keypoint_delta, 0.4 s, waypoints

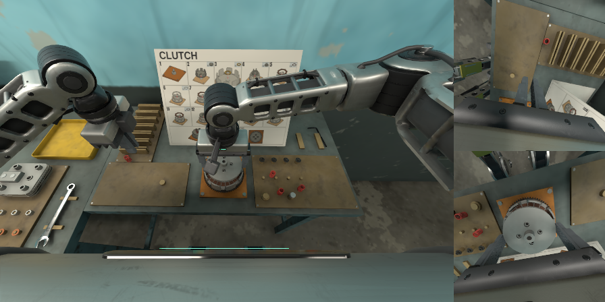R -9 412 225, 0 100 0, -100 0 1, 102. L -249 360 246, 0 100 1, 1 -1 100, 8. Base. Head 0 57. Camera 494, 0 84 54, 100 0 0

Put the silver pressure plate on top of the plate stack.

R499506499490499500510499500 L500500500500500504500500495 B500500500 E500499
